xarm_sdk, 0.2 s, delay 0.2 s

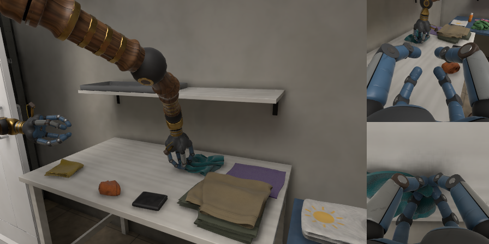R 843 -282 26, 21 -1 -98, 69 71 15, 9, tips 0 -12 178, 13 0 179, 0 16 178, -21 0 179. L 541 155 240, 47 -88 -12, -59 -41 70, 44, tips 0 32 179, 32 0 179, 0 -32 179, -31 0 179. Base. Camera -153 -836 545, 85 46 -25, 47 -88 -3
right.set_servo_cartesian([842.9, -282.0, 25.7, 171.5, 9.0, 134.6])
right.set_gripper_position(38)
right.move_thumb(0.0, -12.3, 178.1)
right.move_index(12.5, 0.4, 178.8)
right.move_middle(0.3, 16.0, 177.9)
right.move_ring(-21.1, 0.4, 178.8)
left.set_servo_cartesian([541.2, 154.9, 239.5, 99.6, -44.8, 21.2])
left.set_gripper_position(191)
left.move_thumb(0.0, 31.7, 179.1)
left.move_index(31.6, 0.0, 178.9)
left.move_middle(-0.1, -31.8, 178.9)
left.move_ring(-31.3, -0.4, 179.0)
base.move(0.0, 0.0, 0.0)

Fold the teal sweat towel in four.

right.set_servo_cartesian([833.4, -275.2, 52.1, 164.1, 15.0, 134.9])
right.set_gripper_position(0)
right.move_thumb(0.0, 2.1, 169.5)
right.move_index(-10.1, 0.4, 164.2)
right.move_middle(-0.1, -4.7, 165.1)
right.move_ring(2.6, -0.4, 165.2)
left.set_servo_cartesian([540.9, 154.2, 239.7, 99.7, -44.8, 21.1])
left.move_thumb(0.0, 32.1, 179.2)
left.move_index(32.1, 0.0, 179.3)
left.move_middle(-0.1, -31.4, 179.1)
left.move_ring(-31.6, -0.3, 179.2)
base.move(-0.2, 0.1, 0.0)
